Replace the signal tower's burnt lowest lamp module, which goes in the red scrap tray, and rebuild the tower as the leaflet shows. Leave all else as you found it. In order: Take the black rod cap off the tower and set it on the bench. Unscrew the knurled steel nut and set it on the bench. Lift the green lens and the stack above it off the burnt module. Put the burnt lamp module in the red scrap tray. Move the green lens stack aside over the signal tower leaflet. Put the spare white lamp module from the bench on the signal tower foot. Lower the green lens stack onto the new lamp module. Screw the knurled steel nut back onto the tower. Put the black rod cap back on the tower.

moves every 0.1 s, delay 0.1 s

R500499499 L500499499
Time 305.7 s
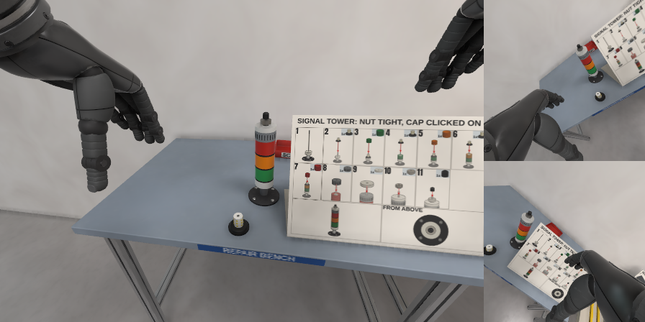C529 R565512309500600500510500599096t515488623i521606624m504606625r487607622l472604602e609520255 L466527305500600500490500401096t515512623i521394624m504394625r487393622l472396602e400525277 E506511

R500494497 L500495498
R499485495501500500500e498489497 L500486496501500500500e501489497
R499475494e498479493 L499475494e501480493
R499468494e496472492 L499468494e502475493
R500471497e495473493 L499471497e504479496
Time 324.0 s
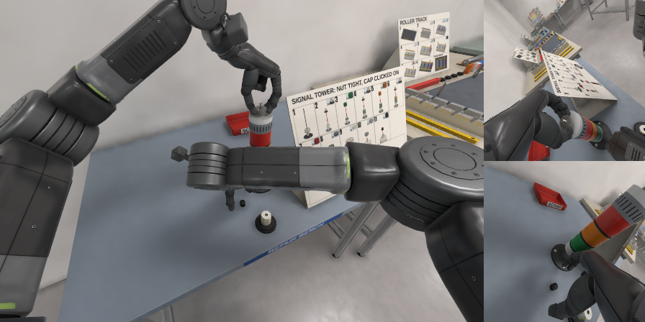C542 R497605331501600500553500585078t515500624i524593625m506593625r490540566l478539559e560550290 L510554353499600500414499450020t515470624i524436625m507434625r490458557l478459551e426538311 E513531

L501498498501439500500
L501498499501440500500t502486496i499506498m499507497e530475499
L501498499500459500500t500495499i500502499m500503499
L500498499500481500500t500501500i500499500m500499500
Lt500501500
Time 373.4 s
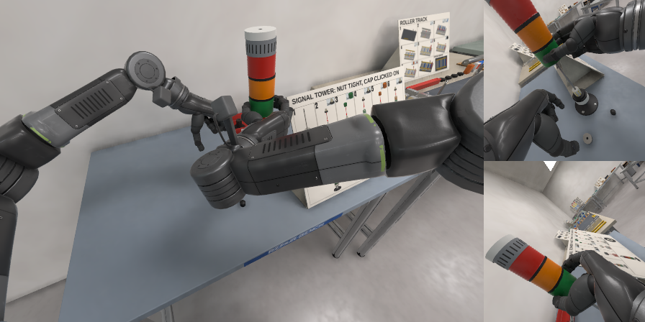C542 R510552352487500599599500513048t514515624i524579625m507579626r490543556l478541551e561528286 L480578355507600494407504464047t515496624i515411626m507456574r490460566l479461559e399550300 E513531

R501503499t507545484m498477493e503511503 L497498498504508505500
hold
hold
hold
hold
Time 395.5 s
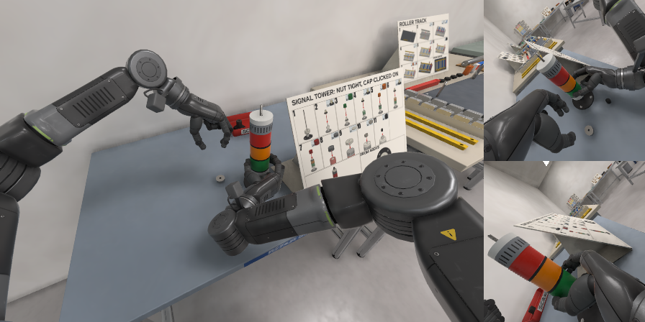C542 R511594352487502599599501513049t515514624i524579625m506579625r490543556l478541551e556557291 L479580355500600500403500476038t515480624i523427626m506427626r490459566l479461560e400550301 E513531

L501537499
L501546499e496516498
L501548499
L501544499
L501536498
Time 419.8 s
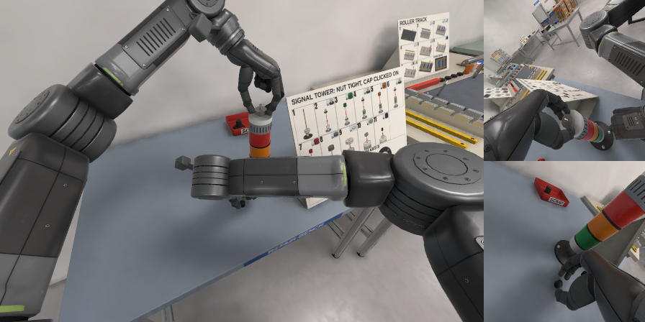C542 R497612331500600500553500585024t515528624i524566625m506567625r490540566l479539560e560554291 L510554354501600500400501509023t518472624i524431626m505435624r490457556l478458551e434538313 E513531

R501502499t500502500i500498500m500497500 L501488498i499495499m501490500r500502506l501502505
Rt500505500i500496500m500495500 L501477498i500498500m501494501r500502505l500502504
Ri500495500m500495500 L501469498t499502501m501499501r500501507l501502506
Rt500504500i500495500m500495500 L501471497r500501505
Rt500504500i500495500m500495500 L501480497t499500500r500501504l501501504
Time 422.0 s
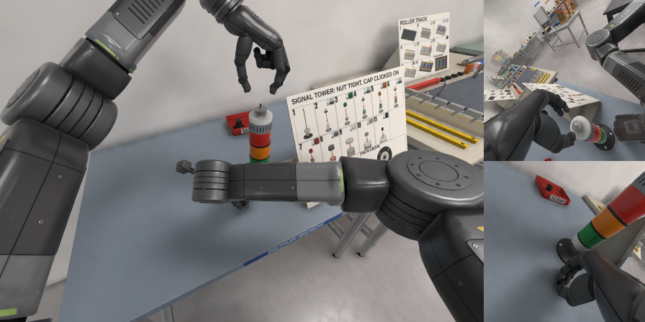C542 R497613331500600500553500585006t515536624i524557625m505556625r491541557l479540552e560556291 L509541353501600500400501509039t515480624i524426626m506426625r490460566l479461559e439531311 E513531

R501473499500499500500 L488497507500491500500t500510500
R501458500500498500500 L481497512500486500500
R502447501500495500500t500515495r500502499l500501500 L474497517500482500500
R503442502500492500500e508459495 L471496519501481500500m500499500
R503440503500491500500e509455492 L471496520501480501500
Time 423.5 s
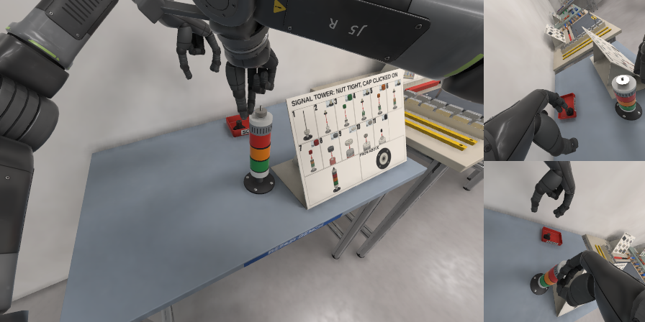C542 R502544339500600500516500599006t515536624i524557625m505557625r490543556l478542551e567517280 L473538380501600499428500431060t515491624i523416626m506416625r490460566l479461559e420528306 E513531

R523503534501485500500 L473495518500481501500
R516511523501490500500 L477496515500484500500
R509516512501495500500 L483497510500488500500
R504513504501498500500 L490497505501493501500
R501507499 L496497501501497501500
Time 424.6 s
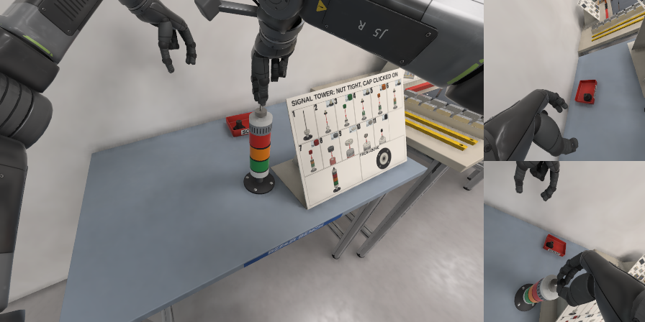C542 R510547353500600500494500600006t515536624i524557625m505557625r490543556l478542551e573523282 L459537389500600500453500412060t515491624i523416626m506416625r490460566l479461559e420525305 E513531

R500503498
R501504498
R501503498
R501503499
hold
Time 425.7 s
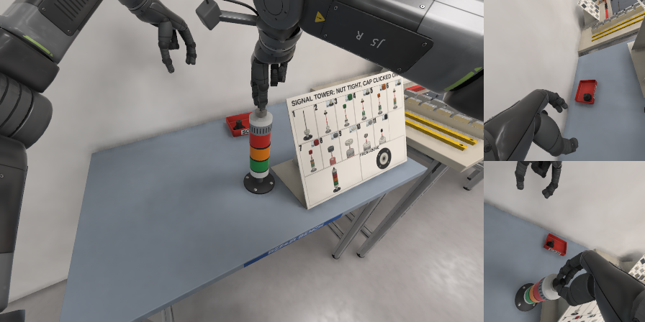C542 R510550353500600500494500600005t515536624i524557625m506557625r490543556l478542551e573524283 L459537389500600500453500412060t515491624i523416626m506416625r490460566l479461559e420525305 E513531

R501503499
R501503498
R500503498t503524490
R500504498
R500505498 L501499499
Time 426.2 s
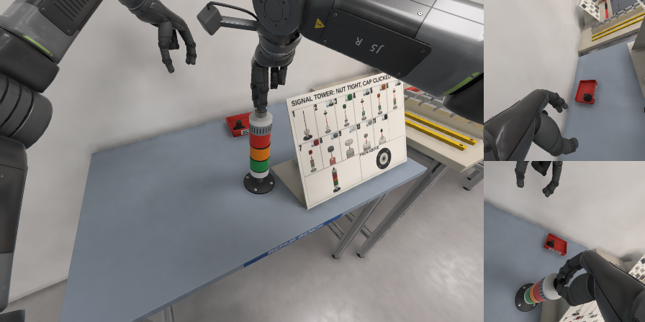C542 R510551353499600501494499600005t515536624i525556625m507557625r490543556l478542551e574525283 L459537389500600500453500412060t515491624i523416626m506416625r490460566l479461559e420525305 E513531

hold
R501505499
hold
R500502498
R500500498
R500497498
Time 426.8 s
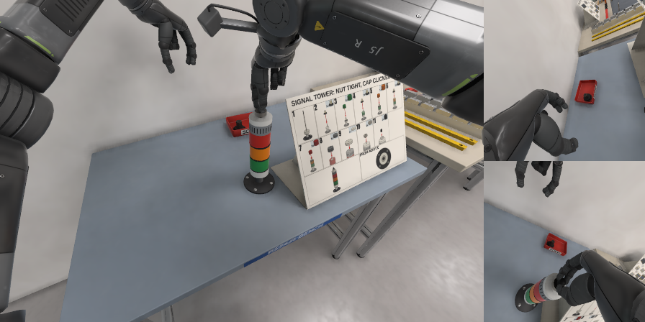C542 R510551354499600501494499600004t515536624i525556625m507556625r490543556l478542551e574525283 L459537389500600500453500412060t515491624i523416626m506416625r490460566l479461559e420526306 E513531

R500495498
hold
hold
R501498498
hold
Rt504524490
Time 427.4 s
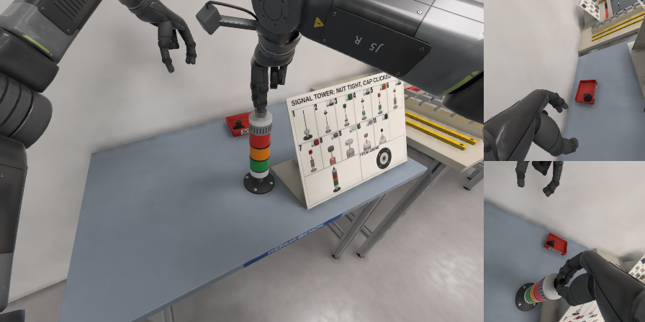C542 R510551353500600500494500600005t515536624i525556625m507557625r490543556l478542551e574525283 L459537389500600500453500412060t515491624i523416626m506416625r490460566l479461559e420525305 E513531

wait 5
Ri496488495
R501497498t502512496i498494498m499494497
R500496498t500499500i501500500m500500501
Ri501500500m500501500
Rt500499500i500501500m500502500
Rt500499500i499502500m500502499
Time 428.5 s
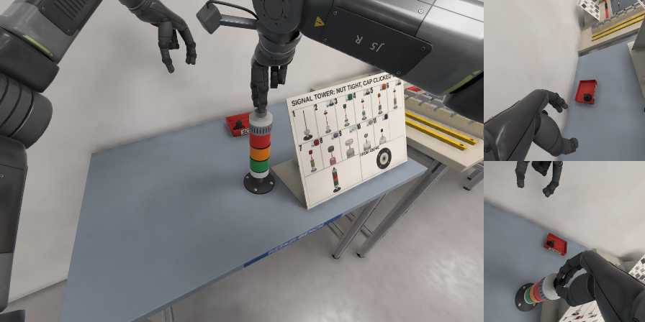C542 R510551353500600500494500600009t515534624i526558625m507558626r490543556l478542551e574525283 L459537389500600500453500412060t515491624i523416626m506416625r490460566l479461559e420525305 E513531

R501496499t500501499i499499499m500499499
R501491499t500495500i500505499m500505499r500499501l500499501
R502483498t500489500i500512499m500512499r500499502l500500503
R504469495t500483500i499519499m500519499r500498506l500499504
R508459489t500487500i499514500m500513500r500499504l501497504
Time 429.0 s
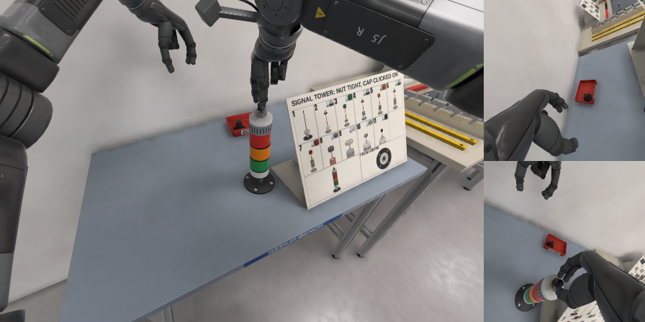C542 R510547353500600500494500600019t515529624i525564625m507564625r490542557l478541552e573523282 L459537389500600500453500412060t515491624i523416626m506416625r490460566l479461559e420525305 E513531

R517464476i499507501r500497504l501498505
R527476463r500498503
R534487456r500499503
R536490454i500499500l500500502
R534492454r500500502
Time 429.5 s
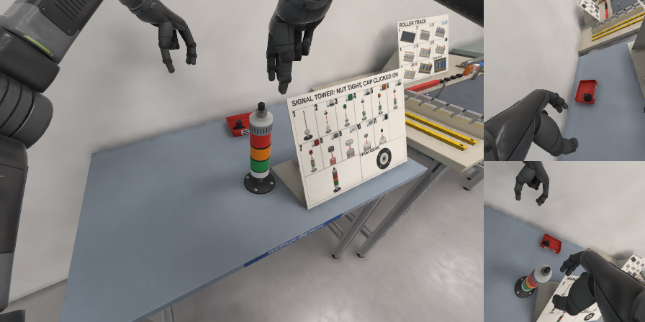C542 R519534341500600501494499600046t515517624i524577625m507577625r490539563l479539558e583517276 L459537389500600500453500412060t515491624i523416626m506416625r490460566l479461559e420525305 E513531

R531492457r500501502
R524494466
R516496477
R509498488
hold
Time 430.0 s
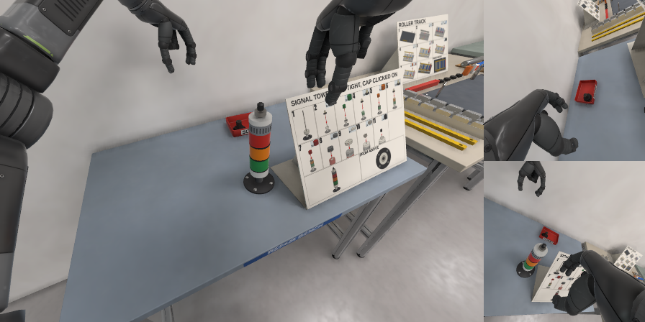C542 R532531324499600501494499600045t515516624i524577625m507577625r490540566l478539560e598517267 L459537389500600500453500412060t515491624i523416626m506416625r490460566l479461559e420526306 E513531

hold
hold
hold
hold
hold
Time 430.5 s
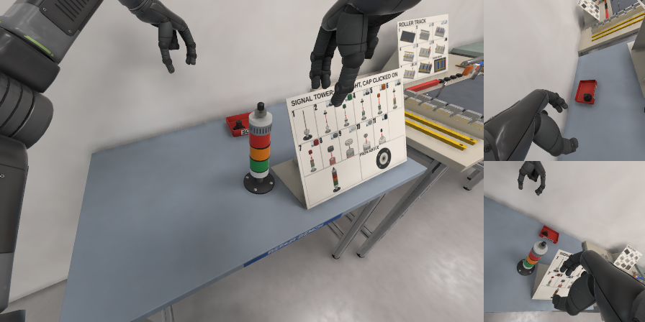C542 R533531323500600500494500600045t515516624i524577625m507577625r490540566l478539560e599517267 L459537389500600500453500412060t515491624i523416626m506416625r490460566l479461559e420526306 E513531

hold
hold
hold
hold
hold
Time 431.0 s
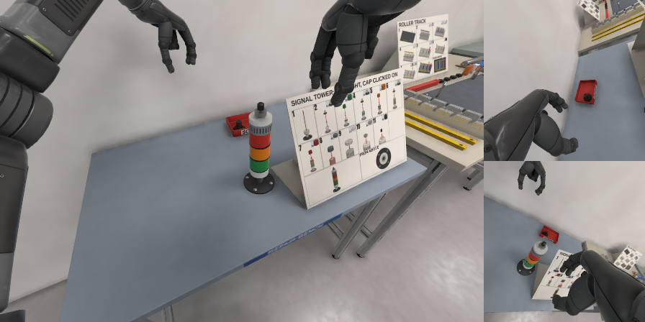C542 R533531323500600500494500600045t515516624i524577625m507577625r490540566l478539560e599517267 L459537389500600500453500412060t515491624i523416626m506416625r490460566l479461559e420526305 E513531

done
